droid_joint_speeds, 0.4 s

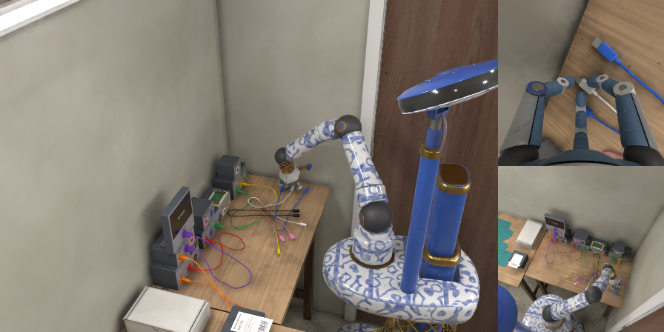R joints 68 47 39 99 -76 54 -67, 408 -437 867, -9 -49 -87, 16 85 -50, 22, tips 0 -20 147, 16 10 146, -16 9 146. Torso joints 507. Base. Camera 140 1453 2189, 20 -82 -54, -98 -21 -4

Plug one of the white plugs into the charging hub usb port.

[-0.07, 0.00, -0.08, 0.06, -0.11, 0.00, 0.17, 0.83, 0.000, 0.002, -0.001, 0.000, 0.000, 0.000, 0.000, 0.000, 0.000, 0.000, 0.000, 0.000, 0.000]
